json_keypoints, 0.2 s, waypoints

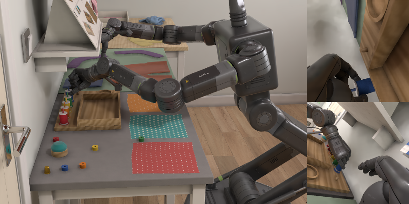R 641 -259 909, 27 50 -82, 39 72 57, 96, tips 15 -12 123, 21 106 124, 4 106 125, -13 107 122, -28 104 102. L 749 -27 836, 79 13 -60, -17 99 0, 13, tips 15 -27 124, 15 -66 125, 7 -45 62, -10 -42 56, -22 -42 51. Base. Camera 580 1683 1478, -9 -92 -38, -99 10 0
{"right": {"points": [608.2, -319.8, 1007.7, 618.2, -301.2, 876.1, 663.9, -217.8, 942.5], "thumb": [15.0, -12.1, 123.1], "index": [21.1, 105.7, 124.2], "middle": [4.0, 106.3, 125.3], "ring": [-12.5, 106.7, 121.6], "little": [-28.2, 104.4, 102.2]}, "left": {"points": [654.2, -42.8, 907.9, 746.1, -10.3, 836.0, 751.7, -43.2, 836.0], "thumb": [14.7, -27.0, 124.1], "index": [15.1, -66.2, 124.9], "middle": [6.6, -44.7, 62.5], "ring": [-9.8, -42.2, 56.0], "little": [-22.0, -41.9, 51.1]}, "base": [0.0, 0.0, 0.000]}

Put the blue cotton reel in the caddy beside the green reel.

{"right": {"points": [607.5, -318.9, 1008.0, 618.1, -301.6, 876.3, 664.1, -217.8, 942.1], "thumb": [14.9, -12.0, 123.1]}, "left": {"points": [654.7, -42.8, 902.5, 747.9, -16.8, 830.7, 751.2, -36.6, 830.8], "thumb": [16.1, -37.5, 121.3], "index": [16.8, -56.4, 122.5], "middle": [6.6, -44.8, 62.4], "ring": [-9.9, -42.4, 55.7], "little": [-21.4, -41.0, 51.8]}}
